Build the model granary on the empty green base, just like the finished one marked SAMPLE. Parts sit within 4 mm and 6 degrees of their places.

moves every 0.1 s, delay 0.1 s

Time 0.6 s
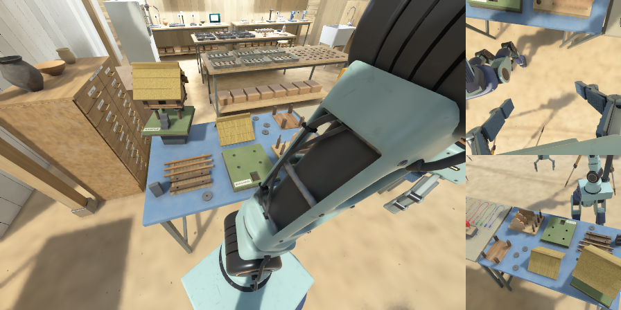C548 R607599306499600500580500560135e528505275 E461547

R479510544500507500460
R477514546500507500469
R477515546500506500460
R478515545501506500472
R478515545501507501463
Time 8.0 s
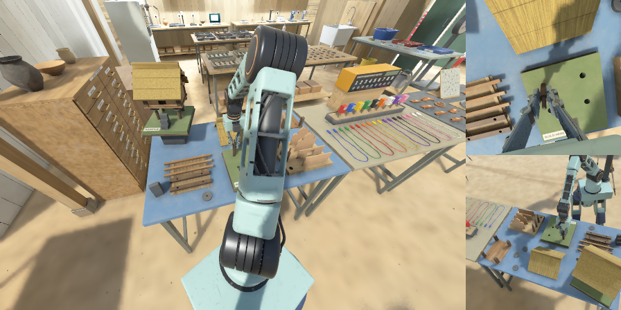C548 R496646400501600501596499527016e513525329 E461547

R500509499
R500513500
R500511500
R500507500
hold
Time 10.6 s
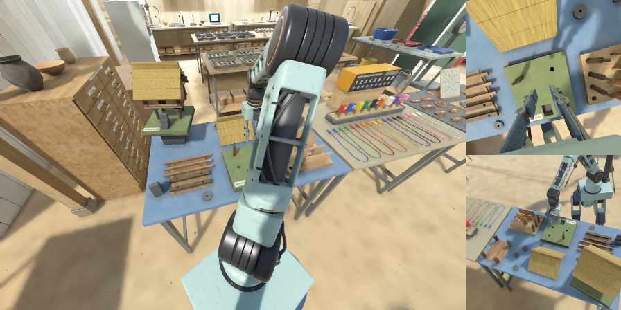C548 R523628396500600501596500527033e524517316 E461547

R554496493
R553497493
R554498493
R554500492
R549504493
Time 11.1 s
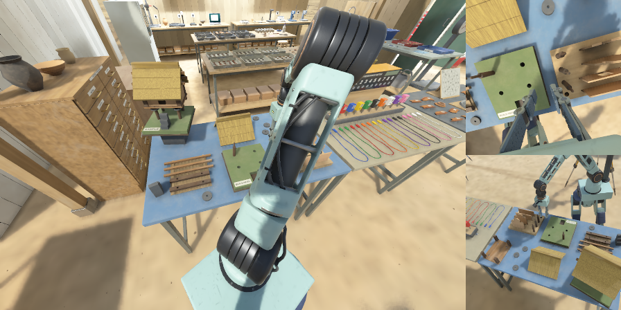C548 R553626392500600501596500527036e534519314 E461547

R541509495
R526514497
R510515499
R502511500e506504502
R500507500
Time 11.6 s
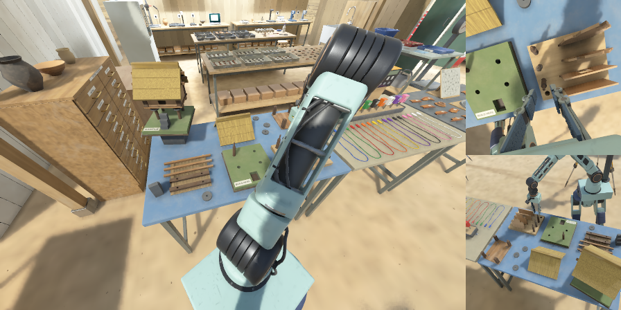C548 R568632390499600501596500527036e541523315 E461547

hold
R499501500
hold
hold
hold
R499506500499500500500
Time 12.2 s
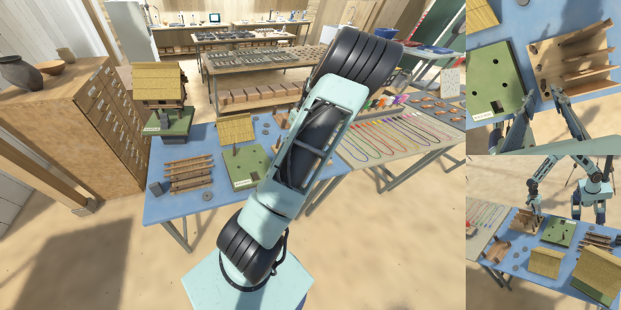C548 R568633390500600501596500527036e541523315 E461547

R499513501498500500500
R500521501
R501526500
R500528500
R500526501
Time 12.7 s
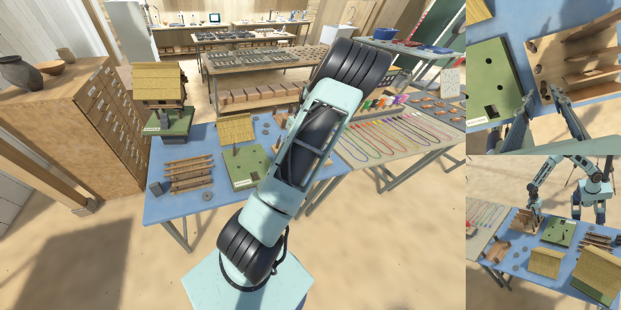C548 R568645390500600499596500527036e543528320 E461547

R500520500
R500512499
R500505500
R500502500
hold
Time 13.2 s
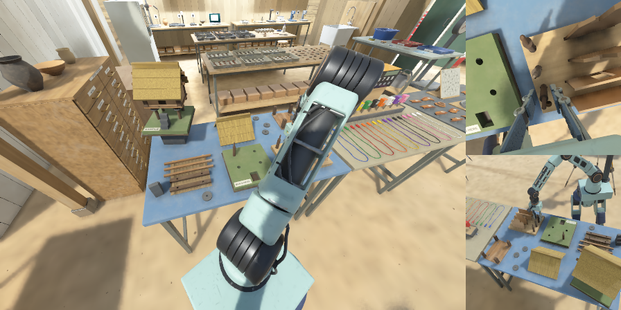C548 R568651390500600499596500527036e545531322 E461547

R500500500500500500464
hold
hold
hold
hold
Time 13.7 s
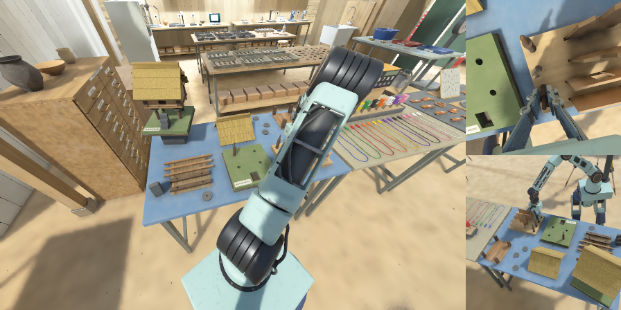C548 R568651390500600499596500527017e545531322 E461547

hold
hold
hold
R500492500
R499484500
R496476501
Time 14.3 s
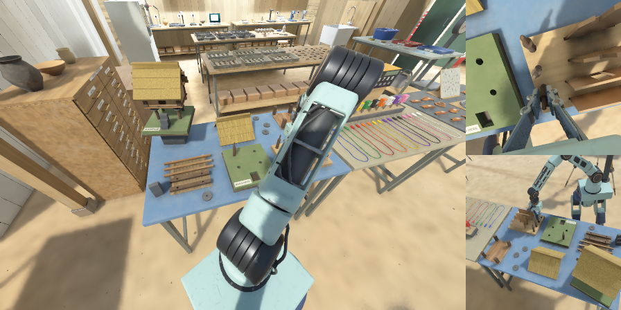C548 R567649390500600499596500527016e544529321 E461547

R491473504
R479478510
R466486515
R456492519
R451494521
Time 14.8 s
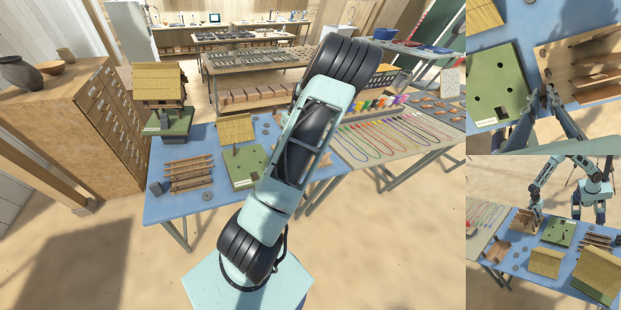C548 R556638395500600499596500527016e536525322 E461547

R451496521e484501511
R451497521
R454502519501500501500
R461508516
R477513510
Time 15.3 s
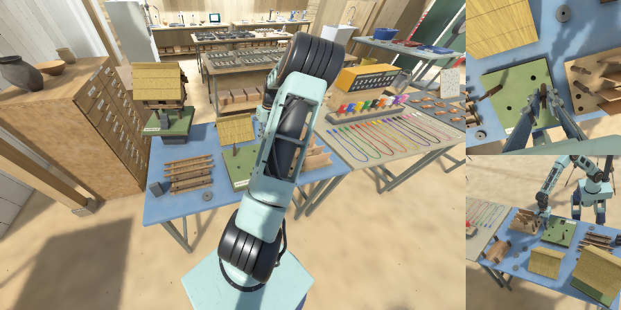C548 R530637406500600500596500527016e527527329 E461547

R490516505
R498512501
R500508500
hold
hold
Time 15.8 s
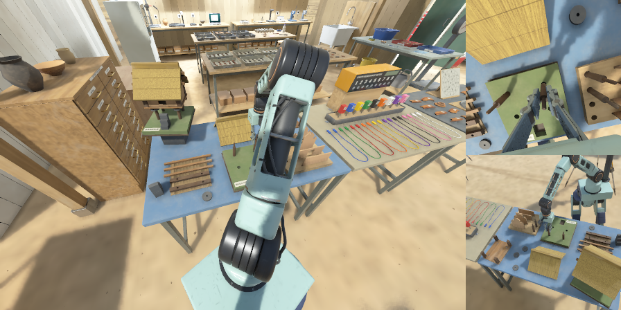C548 R526644408500600500596500527016e526530332 E461547

hold
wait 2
R500502500500500499500
R500504500
R500505500
R500504500
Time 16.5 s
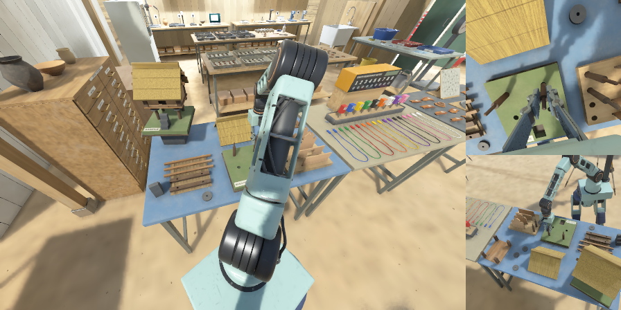C548 R526645408501600500596499527016e526530332 E461547

R500504500
R500506500
R500510500
R500514500
R500511500
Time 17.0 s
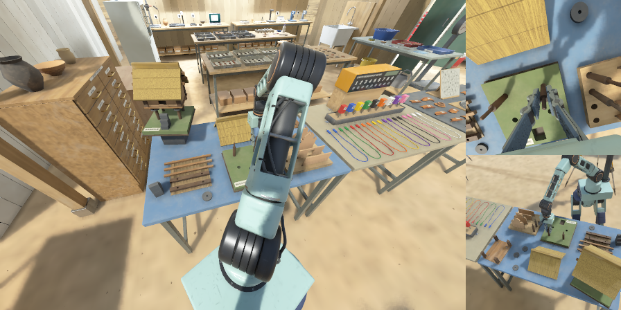C548 R526649408500600500596500527017e526532334 E461547

R500506500
R500503500
hold
hold
R500501500499500500513
hold
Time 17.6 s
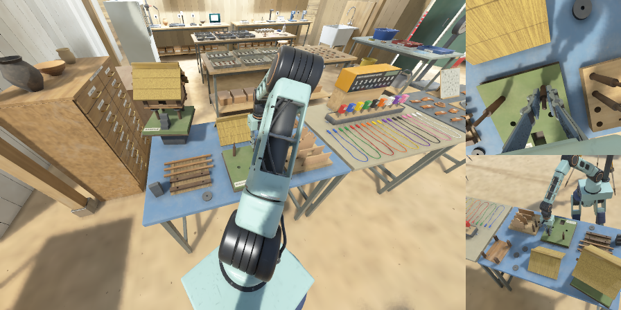C548 R526651408501600500596500527016e526533335 E461547

hold
R500500500
hold
hold
hold
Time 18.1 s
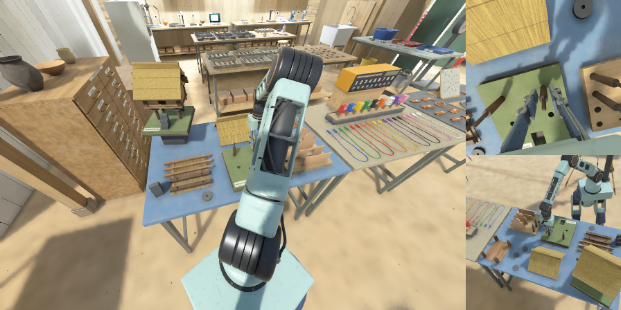C548 R526651408501600499596500527030e526533335 E461547

hold
hold
hold
R500493500
R500483500
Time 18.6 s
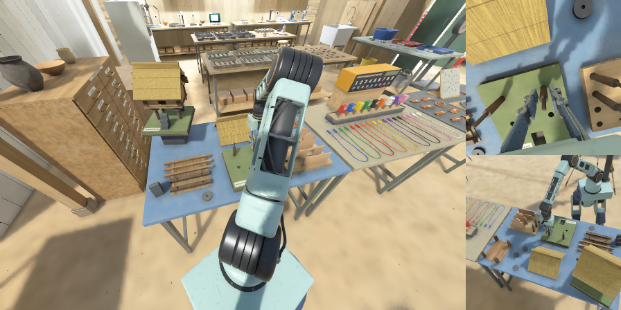C548 R526651408501600499596500527030e526533335 E461547

R500472500
R500465500
R503466500
R508471499
R522478497
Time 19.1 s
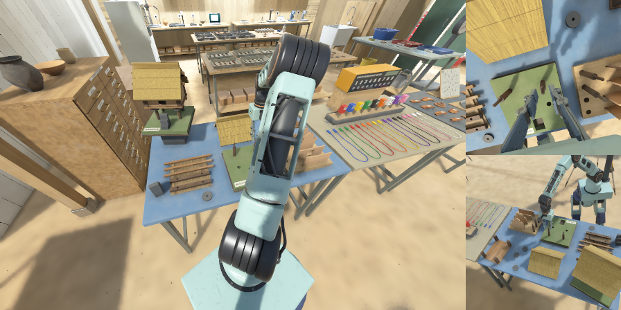C548 R527633408501600499596500527030e525526328 E461547

R536483496500500500505e516498490
R544487495
R547491494500500500506
R548495494
R547499494500500501500
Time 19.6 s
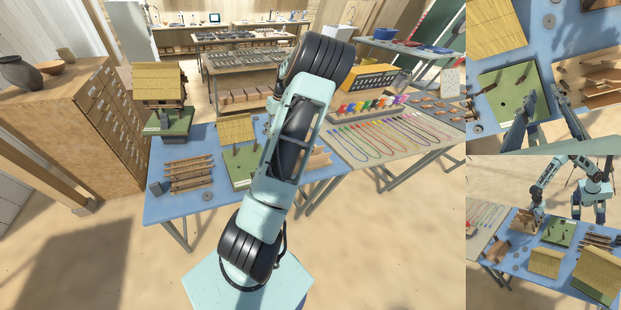C548 R550627405500600500596500527036e534526324 E461547

R540505495
R532510496
R517512498
R506513499
R501510500
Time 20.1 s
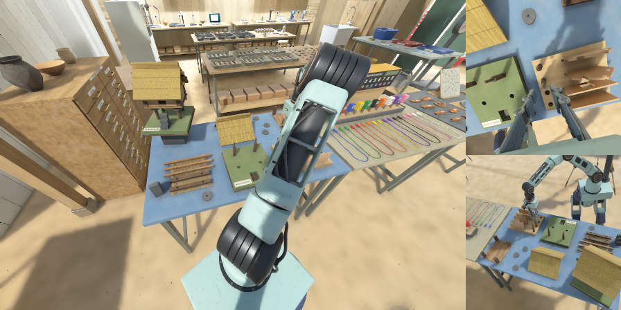C548 R564632403499600500596501527036e541530325 E461547

R500506500
R499503500
hold
hold
hold
hold
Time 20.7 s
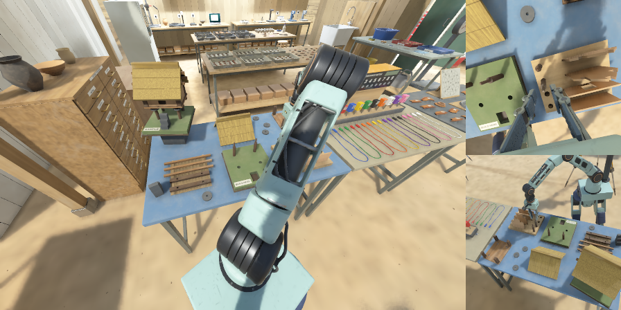C548 R564633403499600500596501527036e541531325 E461547

R500506501
R500513501500500499500
R499521500
R499526500
R500528500
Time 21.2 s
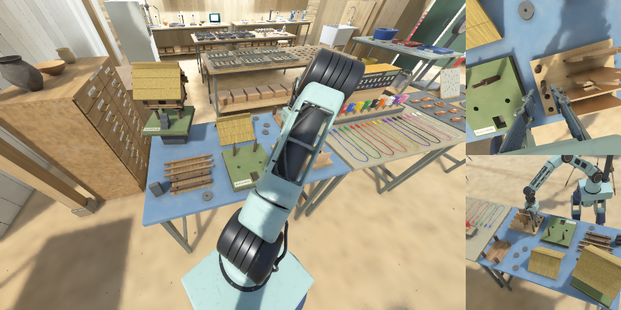C548 R564642404500600500596500527036e541534328 E461547

R501526500
R500520500
R500513500
R500506500
hold
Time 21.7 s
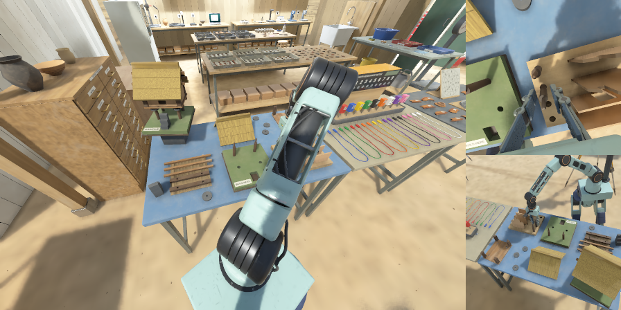C548 R564651404500600500596500527036e543537330 E461547

hold
R500500500500500500464
hold
hold
hold
hold
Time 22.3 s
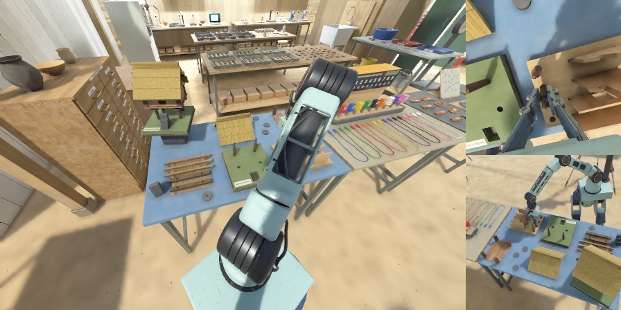C548 R564651404500600500596500527017e543537330 E461547

hold
hold
hold
R500492500
R500484500
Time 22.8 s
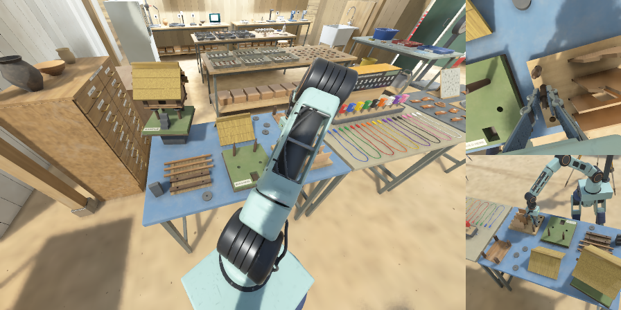C548 R564650404500600500596500527017e542537330 E461547

R499478499
R495476498e498489491
R482479493
R468483487
R457489484
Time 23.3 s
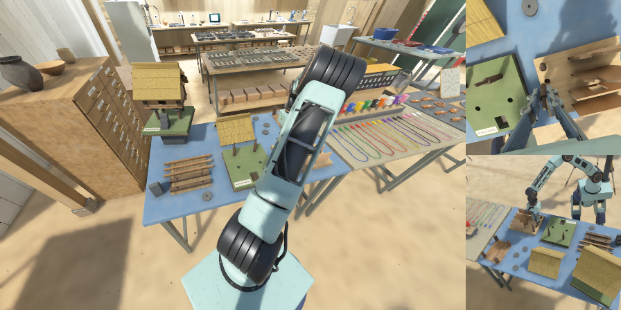C548 R556639400501600500596499527017e538528324 E461547

R451493481
R451496480
R451497480
R450498480
R450498480
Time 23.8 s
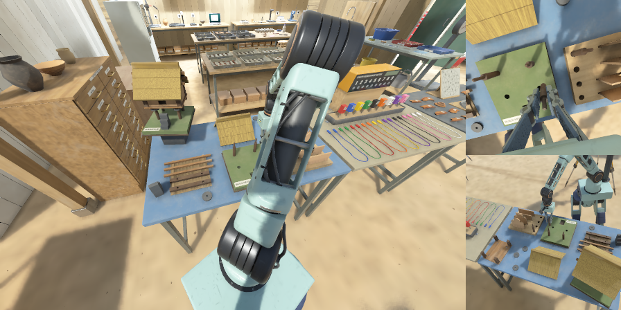C548 R530636389501600500596499527017e525517316 E461547

R450499480
R451501480e484491489
R454506481500500501500
R462510484
R476514491
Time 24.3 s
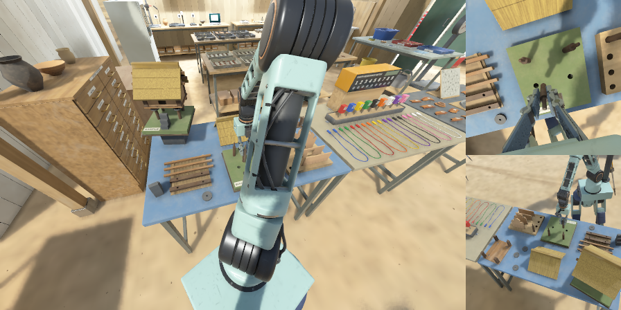C548 R504638379501600500596499527017e515513312 E461547

R491515497
R498512499
R500507500
R500503500
hold
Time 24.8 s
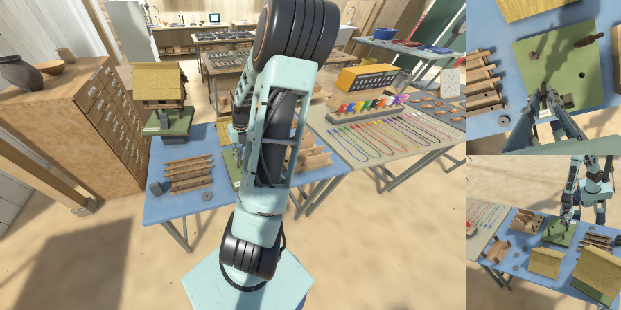C548 R502644378500600500596500527017e515514314 E461547

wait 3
R500501500
R500502499500500499500
R500503499
R500504500
R500505500
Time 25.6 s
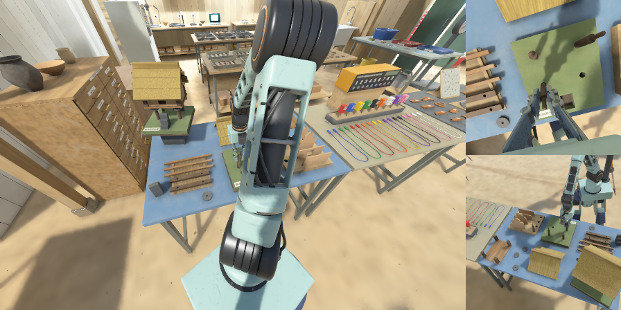C548 R502645378501600500596499527017e514514315 E461547

R500506500
R500509499
R500512499
R500511500
R500507500
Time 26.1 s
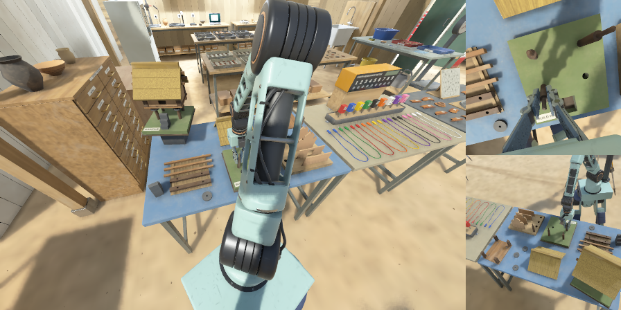C548 R502650378501600500596499527016e514516318 E461547

R500503500
hold
hold
R500501500500500500513
hold
hold
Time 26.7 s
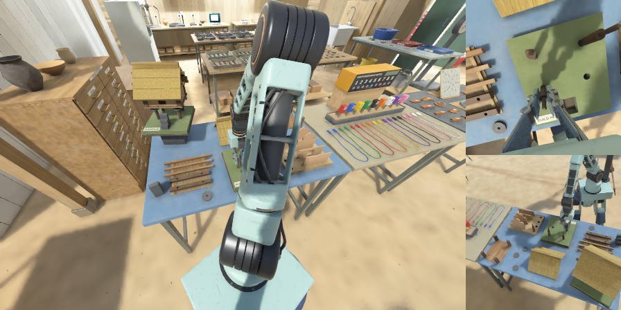C548 R502651378501600500596499527023e515517319 E461547

hold
hold
hold
hold
R500491500
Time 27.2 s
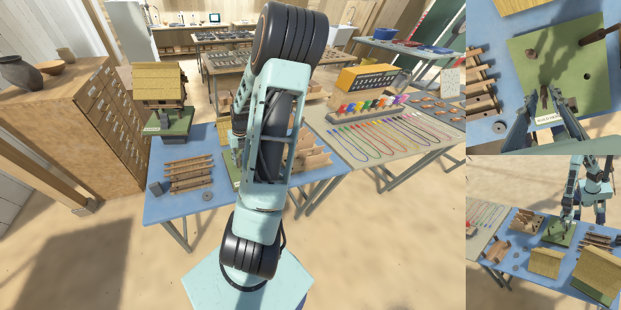C548 R502651378501600500596499527030e515517319 E461547

R500481500
R500467500
R501459501
R507462504
R514472510
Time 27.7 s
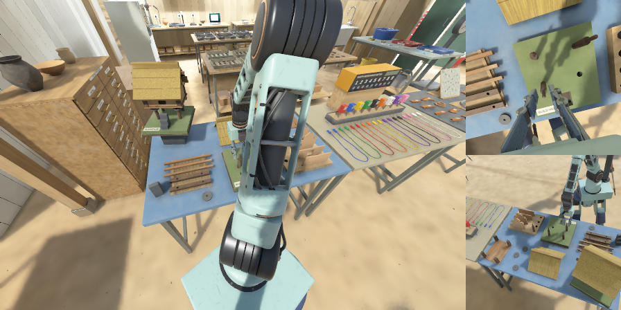C548 R502635378501600500596499527030e513511309 E461547

R526484517
R535493523500500500503
R540497527e520512517
R543496529500500500503
R544496529
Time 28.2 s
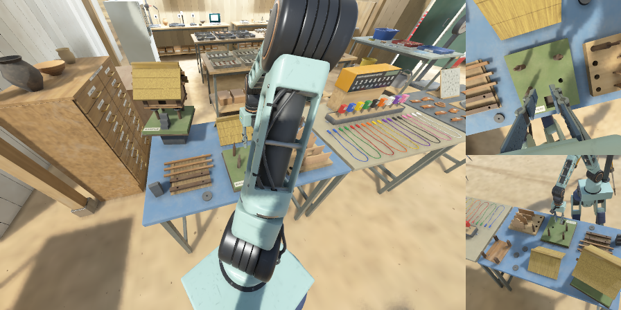C548 R519629389501600500596499527034e521515314 E461547

R544496529
R544496529500500500500
R545496529
R544498529
R543500528500500499503
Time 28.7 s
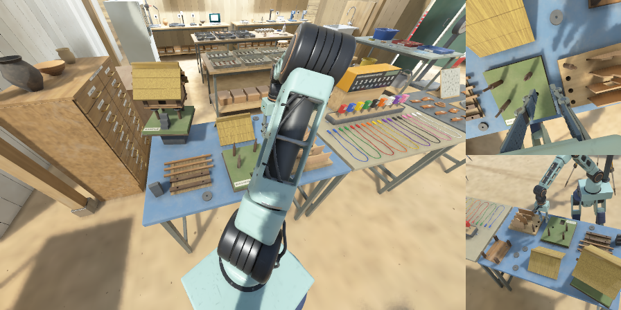C548 R544626406500600499596500527034e532527326 E461547

R539504526501500499503
R533509522501500500503
R520513513
R507514506
R501510502
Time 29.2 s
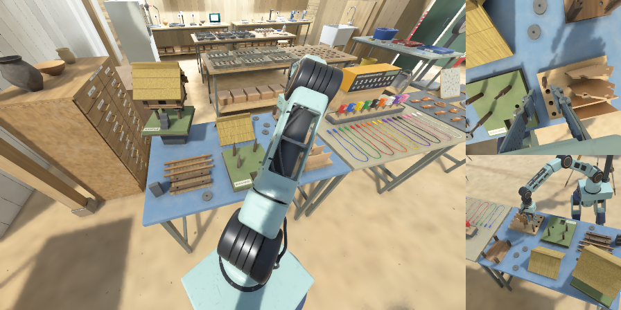C548 R560631417499600499596501527037e538540335 E461547

R500507500
hold
hold
hold
hold
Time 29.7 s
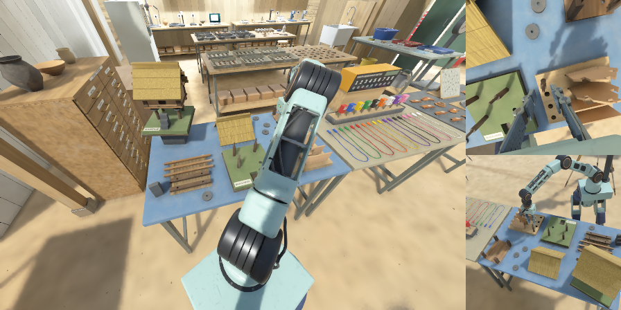C548 R560633417500600500596500527037e538540335 E461547

hold
R499506500
R499513500e504503500
R500521500e505506502
R501526500e504509504
R501527501e503509504
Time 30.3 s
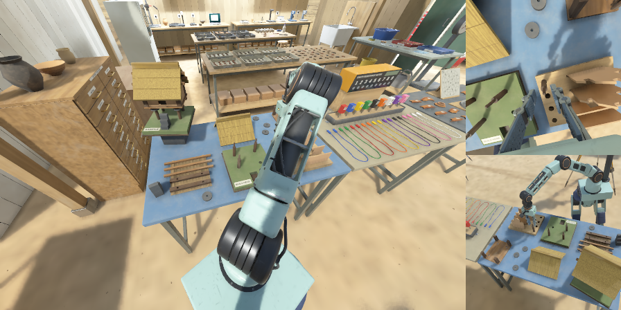C548 R560640417500600500596500527037e540543336 E461547

R500526500e503509504
R500519500
R500513500
R500505500
R500501500
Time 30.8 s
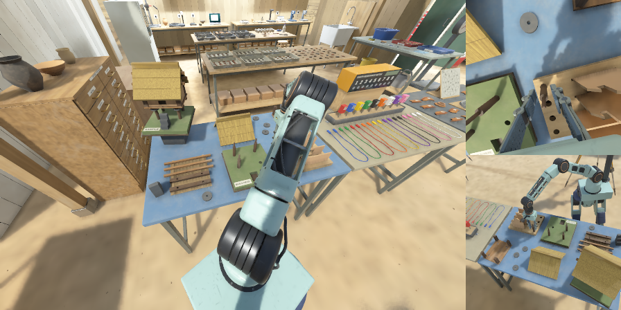C548 R560651417500600499596500527037e541546338 E461547

hold
R500500500501500500463
hold
hold
hold
